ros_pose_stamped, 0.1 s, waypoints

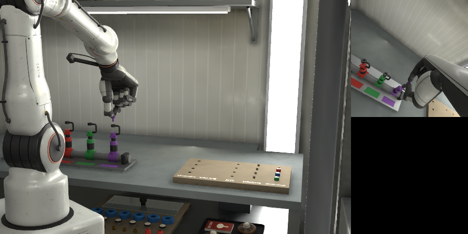R 488 260 171, -1 0 -100, 87 49 -1, 0, tips 25 51 155, 26 80 157, 10 64 90, -15 61 80, -31 59 73. Base. Camera -445 -993 472, 69 70 -19, 71 -70 1
pose: {position: {x: 0.4877, y: 0.2596, z: 0.1714}, orientation: {x: -0.506, y: -0.863, z: 0.002, w: 0.002}}
gripper: {position: 0.0000}
thumb: {thumb_x: 0.0247, thumb_y: 0.0511, thumb_z: 0.1550}
index: {index_x: 0.0260, index_y: 0.0804, index_z: 0.1571}
middle: {middle_x: 0.0095, middle_y: 0.0640, middle_z: 0.0898}
ring: {ring_x: -0.0145, ring_y: 0.0612, ring_z: 0.0803}
little: {little_x: -0.0312, little_y: 0.0587, little_z: 0.0728}
base: {forward: 0.0000, left: 0.0000, turn_left: 0.000}

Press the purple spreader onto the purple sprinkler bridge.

pose: {position: {x: 0.4872, y: 0.2600, z: 0.1647}, orientation: {x: -0.506, y: -0.863, z: 0.002, w: 0.002}}
gripper: {position: 0.0006}
thumb: {thumb_x: 0.0254, thumb_y: 0.0565, thumb_z: 0.1528}
index: {index_x: 0.0267, index_y: 0.0758, index_z: 0.1549}
middle: {middle_x: 0.0095, middle_y: 0.0635, middle_z: 0.0894}
ring: {ring_x: -0.0147, ring_y: 0.0614, ring_z: 0.0803}
little: {little_x: -0.0304, little_y: 0.0592, little_z: 0.0722}
base: {forward: -0.0002, left: 0.0000, turn_left: 0.000}
